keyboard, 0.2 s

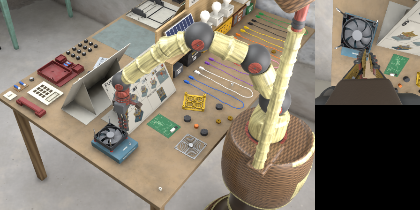R -157 1394 1275, 0 100 0, 36 0 93, 10. Base. Camera 2323, 0 70 71, 100 0 0

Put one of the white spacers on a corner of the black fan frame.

> a1 f20 w1 x10
